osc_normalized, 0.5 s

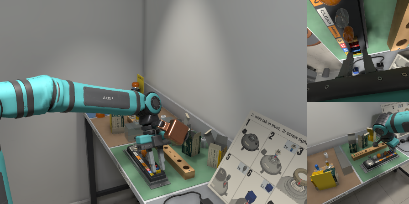R 530 143 52, 9 -45 -89, 98 19 0, 24. Camera 287 -698 636, 24 90 -36, 97 -25 2

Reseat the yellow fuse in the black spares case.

[0.000, 0.001, 0.030, 0.000, 0.000, 0.000, 0.74]
